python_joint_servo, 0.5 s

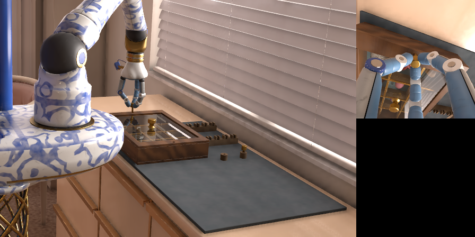R joints -41 53 14 77 -14 51 68, 425 428 99, 0 1 -100, 98 -18 0, 10, tips 0 -14 146, 11 6 146, -11 6 146. Torso joints 540. Base. Camera -324 -1386 614, 44 86 -27, 90 -44 7
arm.servo_j([-0.716, 0.928, 0.239, 1.348, -0.239, 0.891, 1.190])
arm.gripper.move(0.010)
arm.move_thumb(0.000, -0.014, 0.146)
arm.move_index(0.011, 0.006, 0.146)
arm.move_middle(-0.011, 0.006, 0.146)
torso.move(0.540)
base.move(0.000, 0.000, 0.000)

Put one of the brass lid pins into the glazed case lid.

arm.servo_j([-0.719, 0.942, 0.236, 1.350, -0.241, 0.873, 1.193])
arm.gripper.move(0.000)
arm.move_thumb(0.000, -0.004, 0.141)
arm.move_index(-0.002, -0.001, 0.138)
arm.move_middle(0.002, -0.001, 0.138)
